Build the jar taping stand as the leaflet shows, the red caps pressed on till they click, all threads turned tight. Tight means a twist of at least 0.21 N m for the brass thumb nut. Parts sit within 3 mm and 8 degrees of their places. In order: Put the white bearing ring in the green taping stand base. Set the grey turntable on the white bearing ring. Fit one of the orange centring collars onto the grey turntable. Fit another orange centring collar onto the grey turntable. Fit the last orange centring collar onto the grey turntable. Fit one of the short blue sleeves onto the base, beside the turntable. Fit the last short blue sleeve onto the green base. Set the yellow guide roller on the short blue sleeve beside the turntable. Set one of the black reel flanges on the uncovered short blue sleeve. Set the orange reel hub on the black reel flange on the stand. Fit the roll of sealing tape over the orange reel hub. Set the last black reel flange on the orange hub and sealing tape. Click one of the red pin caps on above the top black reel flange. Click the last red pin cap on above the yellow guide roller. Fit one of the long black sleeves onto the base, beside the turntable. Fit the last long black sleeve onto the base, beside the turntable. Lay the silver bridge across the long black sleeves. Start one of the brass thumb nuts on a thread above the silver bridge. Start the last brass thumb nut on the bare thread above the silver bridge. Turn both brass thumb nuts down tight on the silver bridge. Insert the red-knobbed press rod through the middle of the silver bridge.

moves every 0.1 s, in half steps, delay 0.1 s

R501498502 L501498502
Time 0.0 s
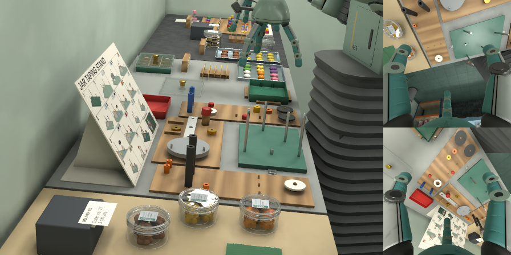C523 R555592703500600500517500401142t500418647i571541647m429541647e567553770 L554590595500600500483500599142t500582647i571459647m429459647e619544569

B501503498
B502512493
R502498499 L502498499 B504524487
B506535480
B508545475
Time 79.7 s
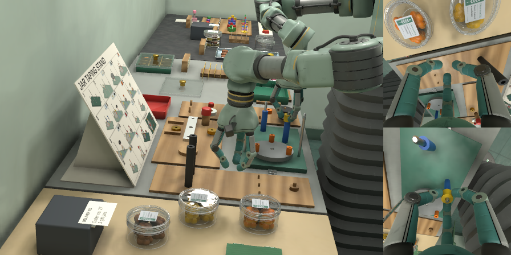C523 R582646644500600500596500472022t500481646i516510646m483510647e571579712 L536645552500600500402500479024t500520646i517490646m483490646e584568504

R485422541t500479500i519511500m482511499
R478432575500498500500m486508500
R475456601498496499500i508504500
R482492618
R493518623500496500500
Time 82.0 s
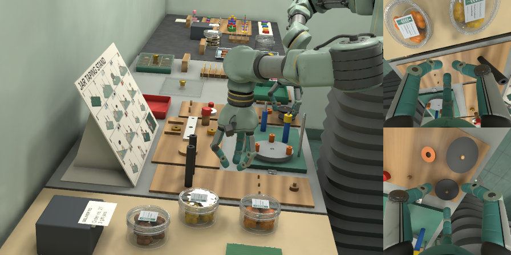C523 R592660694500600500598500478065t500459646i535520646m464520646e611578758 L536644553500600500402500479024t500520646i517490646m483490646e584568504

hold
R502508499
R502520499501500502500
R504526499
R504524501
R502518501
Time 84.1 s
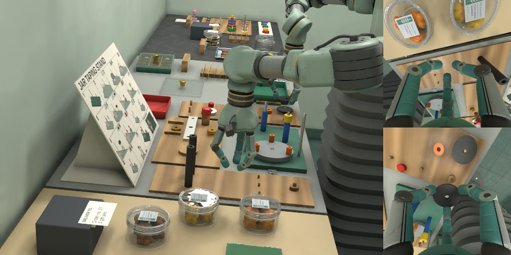C523 R588646689499600500597501477050t500467646i528516646m471516646e606572756 L536644553500600500402500479024t500520646i517490646m483490646e584568504

R438450417e407478425
R435468412
R436486414
R443496422
R455504438
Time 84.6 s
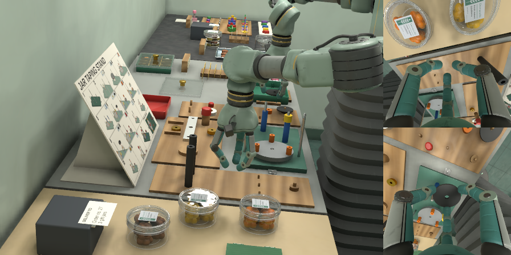C523 R574637671500600501597500477050t500467646i528516646m471516646e587567741 L535645553500600500402500479024t500520646i517490646m483490646e584568504

R468506456
R484504477
hold
R500498500
hold
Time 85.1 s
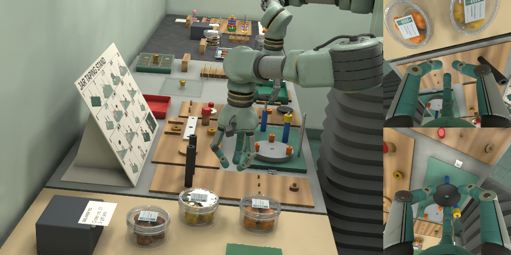C523 R568638664500600501597500477050t500467646i528516646m471516646e580569732 L536644553500600500402500479024t500520646i517490646m483490646e584568504

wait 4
R503498503
hold
hold
hold
R501510502
R501518502
R501522502
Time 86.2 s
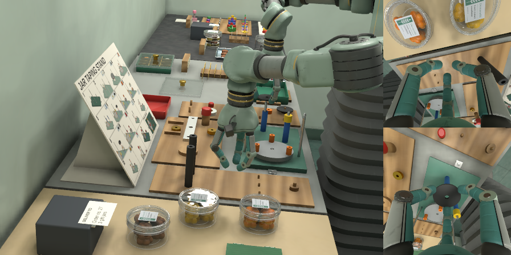C523 R568640664500600500597501477050t500467646i528516646m471516646e580569732 L536644553500600500402500479024t500520646i517490646m483490646e584568504

R501514502498500499500i486494495m514491495
R502510501
R502508501
R502506501
hold
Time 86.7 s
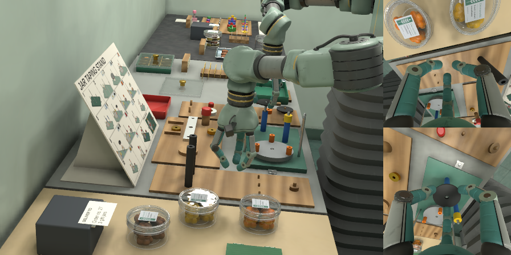C523 R568643664500600500597500477050t500467646i528516646m471516646e581572732 L536644553500600500402500479024t500520646i517490646m483490646e584568504

hold
hold
R502510501 L502480501
R502522501 L502460501
R502528501 L502430501
R504526501 L504410501
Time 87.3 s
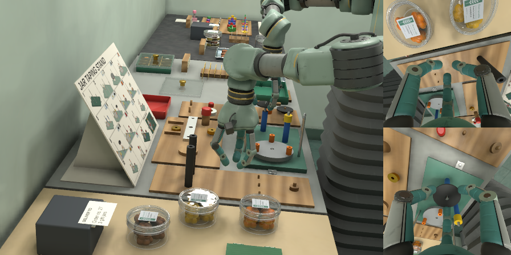C523 R568645664500600500597500477050t500467646i528516646m471516646e581573732 L535642552500600500402500479024t500520646i517490646m483490646e584566503

R502520501 L503388503
R502514501t500508498i490495497m511494497 L503380503e499436504
R502506501500502500500t500503499i497498499m504498499 L501378502
Rt500499500i501500500m499500500 L504388501
R504500501500502500500t500498500i502501500m498501500 L504414501
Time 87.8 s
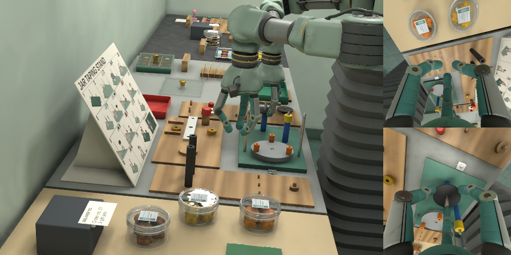C523 R568650664500600500597500477050t500467646i528516646m471516647e581576731 L536619553500600500402500479024t500520646i517490646m483490646e585555502

R503498503t500497500i502502500m497501500 L501440502
R503480505t500496500i503502500m497502500 L501466502
R504460509t500494500i505503500m495503500
R506436531t500496500
R513424558m498502500
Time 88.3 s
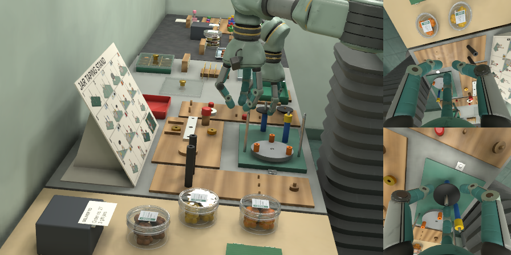C523 R568647664500600500597500476060t500461646i532519646m467518647e581575732 L536607553500600500402500479024t500520646i517490646m483490646e586548503

R519422588
R524430608
R528444624
R527456628t500504500i497498500m504498500
R529464630t500512500i490494500m511494500
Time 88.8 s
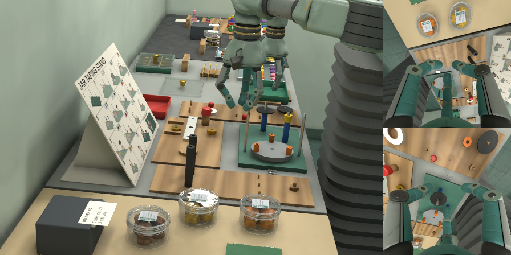C523 R572632683500600500597500476065t500459646i535520646m465520647e595563749 L536607553500600500402500479024t500520646i517490646m483490646e586548503

R529468630
R528474632t500512500i490494500m511494500
R528476632t500502500i498499500m503498499
R527482628t500505498i493496497m508496497
R526484617t500501500i499499500m501500500
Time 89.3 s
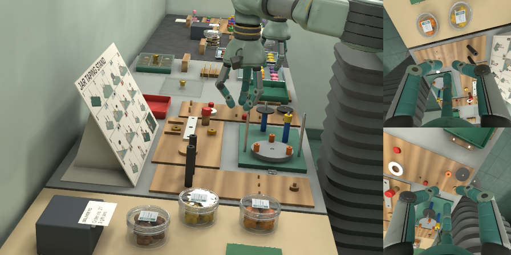C523 R578626712500600499597500476038t500473646i524514646m477513647e624559765 L536607553500600500402500479024t500520646i517490646m483490646e586548503

R522488595t500504499i495497499m505497499
R516492569t500507498i492496497m508495497
R508494539t500499500i500500501m500500501
Rt500502500i497498499m503498499
Rt500497502i503502502m495503502
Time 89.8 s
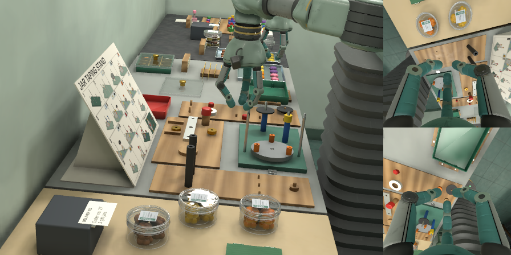C523 R582624732500600499597500476024t500479644i517510644m484509644e641560770 L536606553500600500402500479024t500520646i517490646m483490646e586548503

Rt500501500i499499500m501499500
Rt500498501i502501502m496502502 L502498499
R502498499t500499501i502501501
hold
L502498499
R501498496 L503498497
hold
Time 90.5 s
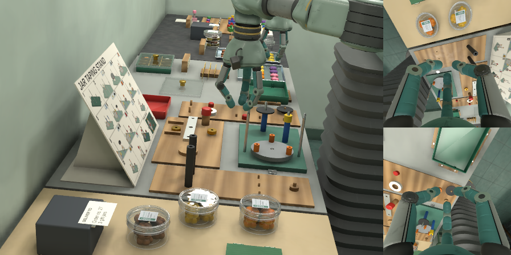C523 R582624732500600500597500476032t500476647i521512646m479512647e642560770 L536607553500600500402500479024t500520646i517490646m483490646e586548503

hold
hold
hold
B498504503
B493515513
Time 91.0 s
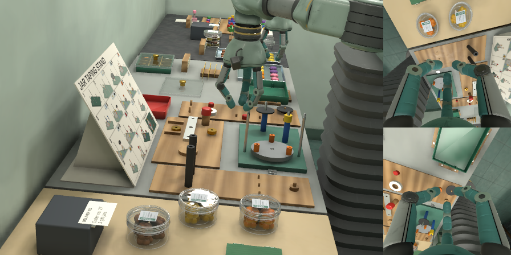C523 R582624732500600500597500476032t500476647i521512646m479512647e641560770 L536607552500600500402500479024t500520646i517490646m483490646e586548503

B487528524
B484535530
B485533527
B491520516
hold
